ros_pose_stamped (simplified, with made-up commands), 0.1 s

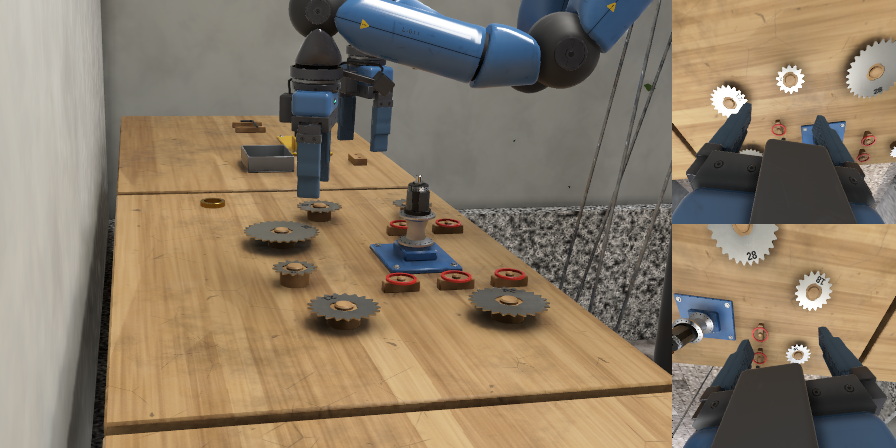R 456 -175 154, 2 0 -100, 31 -95 0, 94. L 595 109 152, 0 0 -100, -33 -94 0, 89. Base. Camera 836 1271 430, -22 -94 -27, -97 22 3
right_pose: {position: {x: 0.4559, y: -0.1751, z: 0.1539}, orientation: {x: 0.988, y: 0.155, z: 0.011, w: 0.001}}
right_gripper: {position: 0.0940}
left_pose: {position: {x: 0.5947, y: 0.1085, z: 0.1519}, orientation: {x: -0.986, y: 0.170, z: 0.000, w: 0.001}}
left_gripper: {position: 0.0886}
base: {forward: 0.0000, left: 0.0000, turn_left: 0.000}

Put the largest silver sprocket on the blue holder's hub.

right_pose: {position: {x: 0.4960, y: -0.1702, z: 0.1546}, orientation: {x: 0.945, y: 0.328, z: 0.006, w: 0.002}}
right_gripper: {position: 0.0720}
left_pose: {position: {x: 0.5904, y: 0.0547, z: 0.1286}, orientation: {x: -0.938, y: 0.346, z: 0.000, w: 0.001}}
left_gripper: {position: 0.0720}
base: {forward: 0.0000, left: -0.0001, turn_left: 0.000}
